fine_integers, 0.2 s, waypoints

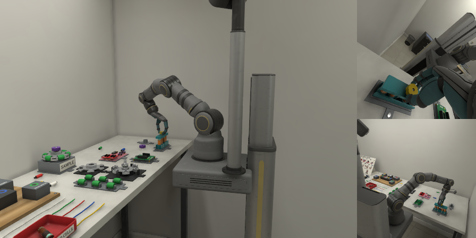R 360 -292 95, 0 0 -100, -93 38 0, 20, tips 13 21 105, 20 55 106, 5 53 105. Base. Camera -117 1267 436, 24 -96 -16, -97 -24 0
36027,-29235,9544,17517,-26052,-51,2028,1326,2093,10461,1983,5462,10602,465,5301,10507,0,0,0

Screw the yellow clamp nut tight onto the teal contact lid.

36042,-29287,9521,17978,-25735,-43,2209,1327,1936,10462,1993,5494,10583,465,5317,10492,-4,-8,2
